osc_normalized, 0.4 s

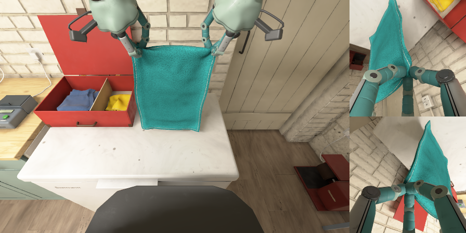R 508 -108 424, 44 20 -88, -40 91 1, 2, tips 0 -9 143, 7 -2 141, -7 7 143. L 507 90 424, 44 -20 -88, 41 91 -1, 5, tips 0 11 144, 9 -5 143, -9 -5 144. Base. Head 0 48. Camera 105 -8 600, 67 0 -75, 0 -100 -1

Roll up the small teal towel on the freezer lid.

[-0.003, 0.016, 0.004, 0.000, 0.000, 0.000, 0.82, 0.000, 0.000, 0.000, 0.000, 0.000, 0.000, 0.000, 0.000, 0.000, -0.001, 0.014, -0.001, 0.000, 0.000, 0.000, 0.81, 0.000, 0.000, 0.000, 0.000, 0.000, 0.000, 0.000, 0.000, 0.000, -0.006, -0.090, -0.001, 0.000, 0.000]
